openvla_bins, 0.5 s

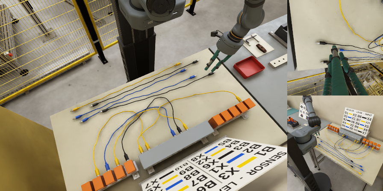R 368 -157 886, -20 53 82, -12 82 -56, 30. Base. Camera 1683, -4 -45 -89

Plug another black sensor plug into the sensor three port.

145 145 172 129 124 120 60 128 128 128
